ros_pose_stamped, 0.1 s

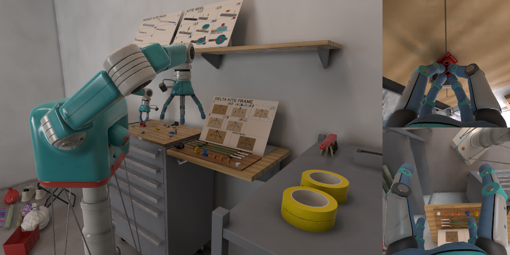R 394 -142 270, 0 0 -100, 0 100 0, 126, tips 0 -73 123, 72 0 123, 0 72 123, -72 0 123. L 88 760 57, -15 -7 -99, 78 -63 -8, 7, tips 0 13 123, 12 0 123, 0 -8 122, -11 0 123. Base. Camera 408 -978 431, 2 97 -24, 100 -2 0
right_pose: {position: {x: 0.3941, y: -0.1416, z: 0.2696}, orientation: {x: 0.000, y: -1.000, z: 0.000, w: 0.001}}
right_gripper: {position: 0.1261}
right_thumb: {thumb_x: 0.0000, thumb_y: -0.0726, thumb_z: 0.1232}
right_index: {index_x: 0.0724, index_y: 0.0000, index_z: 0.1233}
right_middle: {middle_x: 0.0000, middle_y: 0.0724, middle_z: 0.1233}
right_ring: {ring_x: -0.0724, ring_y: 0.0000, ring_z: 0.1233}
left_pose: {position: {x: 0.0877, y: 0.7604, z: 0.0566}, orientation: {x: -0.898, y: -0.432, z: 0.084, w: 0.001}}
left_gripper: {position: 0.0073}
left_thumb: {thumb_x: 0.0000, thumb_y: 0.0130, thumb_z: 0.1226}
left_index: {index_x: 0.0117, index_y: 0.0000, index_z: 0.1235}
left_middle: {middle_x: 0.0000, middle_y: -0.0077, middle_z: 0.1218}
left_ring: {ring_x: -0.0111, ring_y: 0.0000, ring_z: 0.1234}
base: {forward: 0.0000, left: 0.0000, turn_left: 0.000}

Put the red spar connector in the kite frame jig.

right_pose: {position: {x: 0.3946, y: -0.1407, z: 0.2696}, orientation: {x: 0.000, y: -1.000, z: 0.000, w: 0.001}}
left_pose: {position: {x: 0.0883, y: 0.7605, z: 0.0532}, orientation: {x: -0.898, y: -0.432, z: 0.084, w: 0.001}}
left_gripper: {position: 0.0000}
left_thumb: {thumb_x: 0.0010, thumb_y: 0.0020, thumb_z: 0.1166}
left_index: {index_x: -0.0063, index_y: 0.0030, index_z: 0.1125}
left_middle: {middle_x: 0.0030, middle_y: 0.0048, middle_z: 0.1138}
left_ring: {ring_x: 0.0030, ring_y: 0.0030, ring_z: 0.1154}
